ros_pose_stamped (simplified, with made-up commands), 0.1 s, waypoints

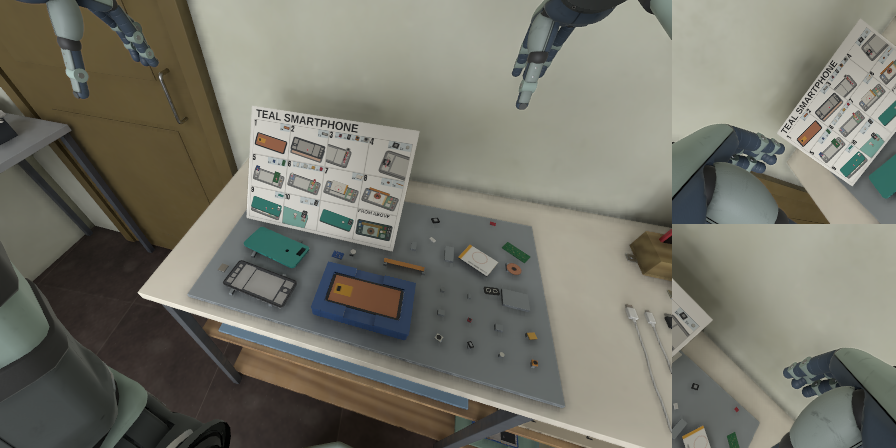R 573 -45 478, 0 0 -100, 100 0 0, 81, tips 13 -10 103, 18 89 104, 3 90 105, -11 90 102. L 379 415 495, 0 0 -100, -100 0 0, 81, tips 13 10 103, 18 -89 104, 3 -89 105, -11 -90 102. Base. Head 22 48. Camera 127 31 641, 62 25 -74, 37 -93 0
right_pose: {position: {x: 0.5730, y: -0.0453, z: 0.4778}, orientation: {x: 0.707, y: 0.707, z: -0.002, w: 0.000}}
right_gripper: {position: 0.0806}
right_thumb: {thumb_x: 0.0125, thumb_y: -0.0103, thumb_z: 0.1033}
right_index: {index_x: 0.0178, index_y: 0.0890, index_z: 0.1043}
right_middle: {middle_x: 0.0033, middle_y: 0.0896, middle_z: 0.1053}
right_ring: {ring_x: -0.0106, ring_y: 0.0899, ring_z: 0.1022}
left_pose: {position: {x: 0.3793, y: 0.4146, z: 0.4953}, orientation: {x: 0.707, y: -0.707, z: 0.000, w: 0.001}}
left_gripper: {position: 0.0806}
left_thumb: {thumb_x: 0.0126, thumb_y: 0.0103, thumb_z: 0.1033}
left_index: {index_x: 0.0177, index_y: -0.0890, index_z: 0.1043}
left_middle: {middle_x: 0.0034, middle_y: -0.0895, middle_z: 0.1053}
left_ring: {ring_x: -0.0106, ring_y: -0.0901, ring_z: 0.1021}
base: {forward: 0.0000, left: 0.0000, turn_left: 0.000}
head: {pan: 0.380, tilt: 0.835}

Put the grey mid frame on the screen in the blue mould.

right_pose: {position: {x: 0.5729, y: -0.0448, z: 0.4778}, orientation: {x: 0.707, y: 0.707, z: -0.001, w: 0.000}}
left_pose: {position: {x: 0.3860, y: 0.3978, z: 0.4513}, orientation: {x: 0.707, y: -0.707, z: 0.000, w: 0.001}}
base: {forward: 0.0000, left: -0.0005, turn_left: 0.000}
